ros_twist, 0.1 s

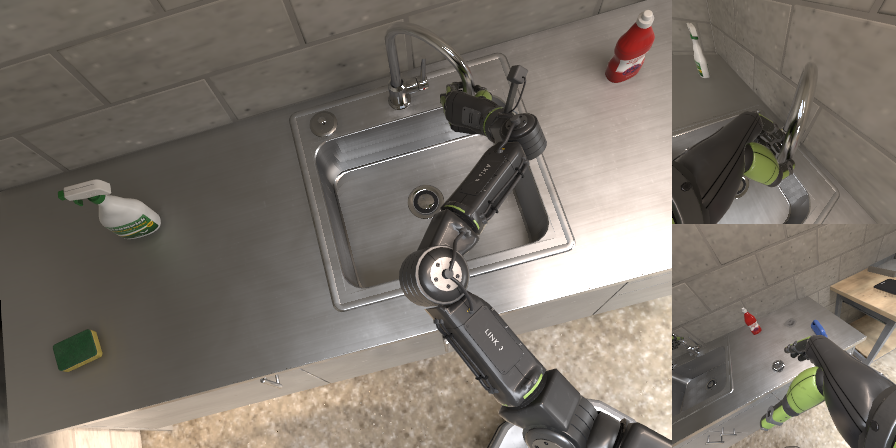R 447 -68 1299, -16 73 -66, 99 9 -13, 96, tips 15 -12 123, 21 106 124, 4 106 125, -13 107 122, -28 104 102. L 527 643 1156, 68 27 -68, 39 -92 2, 17, tips 14 -32 123, 20 -64 125, 4 -64 124, -12 -61 122, -28 -63 109. Camera -67 350 2363, 18 29 -94, 52 -84 -16

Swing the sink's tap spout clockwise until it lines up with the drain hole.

right_twist: {linear: {x: 0.000, y: 0.000, z: 0.000}, angular: {x: 0.00, y: 0.00, z: 0.00}}
right_gripper: {position: 0.096}
right_thumb: {thumb_x: 0.000, thumb_y: 0.000, thumb_z: 0.000}
right_index: {index_x: 0.000, index_y: 0.000, index_z: 0.000}
right_middle: {middle_x: 0.000, middle_y: 0.000, middle_z: 0.000}
right_ring: {ring_x: 0.000, ring_y: 0.000, ring_z: 0.000}
right_little: {little_x: 0.000, little_y: 0.000, little_z: 0.000}
left_twist: {linear: {x: -0.106, y: 0.023, z: 0.004}, angular: {x: 0.00, y: -0.04, z: -0.36}}
left_gripper: {position: 0.002}
left_thumb: {thumb_x: 0.000, thumb_y: 0.000, thumb_z: 0.000}
left_index: {index_x: 0.000, index_y: 0.000, index_z: 0.000}
left_middle: {middle_x: 0.000, middle_y: 0.000, middle_z: 0.000}
left_ring: {ring_x: 0.000, ring_y: 0.000, ring_z: 0.000}
left_little: {little_x: 0.000, little_y: 0.000, little_z: 0.000}
